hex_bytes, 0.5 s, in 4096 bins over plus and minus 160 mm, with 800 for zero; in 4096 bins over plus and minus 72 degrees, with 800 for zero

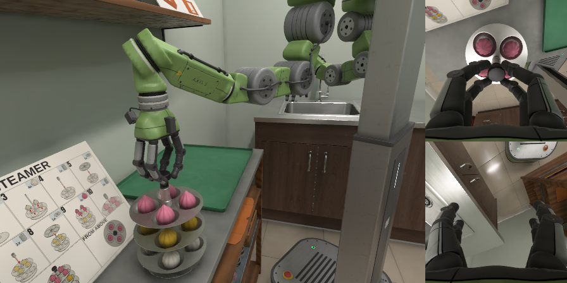R 465 278 1468, 0 100 0, -73 0 -68, 126, tips 18 -74 147, 18 74 147, -18 74 147, -18 -74 147. L -124 255 519, 0 100 0, 57 0 82, 17, tips 18 16 147, 18 -18 146, -18 -15 147, -18 16 147. Base. Camera 490, -2 33 94, 100 5 0

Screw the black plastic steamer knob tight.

800800800800800800000800800800800800800800800800800800800800800800800800800F918007B07DE8008807D680089D7C880076E7C9800800800
